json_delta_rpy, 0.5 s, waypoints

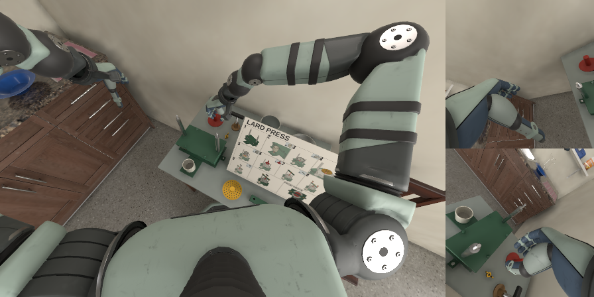R 490 -38 250, -7 -11 -99, 59 80 -13, 27, tips 13 19 104, 18 59 105, 4 59 106, -10 60 102. L 509 247 403, 1 1 -100, -100 0 -1, 81, tips 13 10 103, 18 -89 104, 3 -89 105, -11 -90 102. Base. Head -8 64. Camera 116 -8 739, 43 -6 -90, -14 -99 0

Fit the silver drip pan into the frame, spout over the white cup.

{"right": {"position": {"x": 48.9, "y": -129.1, "z": -33.2}, "rotation": {"roll": -2.7, "pitch": 2.0, "yaw": 0.0}, "thumb": {"thumb_x": 0.2, "thumb_y": 0.0, "thumb_z": 0.4}, "index": {"index_x": 0.0, "index_y": -0.3, "index_z": 0.1}, "middle": {"middle_x": 0.0, "middle_y": 0.1, "middle_z": 0.0}, "ring": {"ring_x": 0.0, "ring_y": -0.1, "ring_z": 0.0}}, "left": {"position": {"x": 0.3, "y": -0.4, "z": 0.0}}, "head": {"pan": 0.0, "tilt": -0.1}}
